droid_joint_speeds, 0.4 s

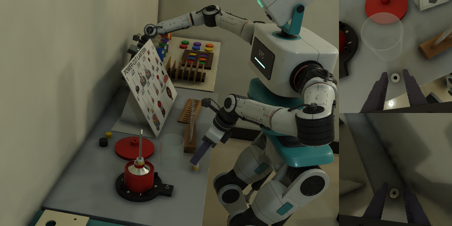R joints 100 63 -124 62 -46 49 -57, 595 -472 53, 42 32 -85, 60 -80 0, 36. L joints 101 63 -118 137 -118 57 48, 391 182 53, 34 -23 -91, -54 -84 1, 36. Torso joints 287. Base. Camera 701 1246 819, -16 -86 -48, -99 15 7

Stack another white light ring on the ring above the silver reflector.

[0.00, 0.00, 0.00, 0.00, 0.00, 0.00, 0.00, 0.72, -0.01, 0.00, 0.00, 0.00, -0.01, -0.01, 0.00, 0.72, 0.000, 0.000, 0.000, 0.000]
